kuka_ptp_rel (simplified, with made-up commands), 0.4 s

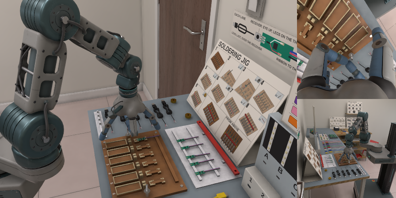R joints 28 -72 16 123 0 41 -57, 435 149 850, -1 0 -100, -21 98 0, 0, tips 0 -8 128, 101 0 155, 0 9 128, -100 0 154. Torso joints 552. Base. Camera 454 -601 1459, 5 84 -53, 100 -7 -2

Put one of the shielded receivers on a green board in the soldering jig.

PTP_REL {A1 0.60, A2 2.74, A3 1.54, A4 -2.31, A5 -0.64, A6 1.77, A7 -3.01}
SET_index({index_x -1.2, index_y 0.0, index_z 0.3})
SET_ring({ring_x 1.2, ring_y 0.0, ring_z 0.9})
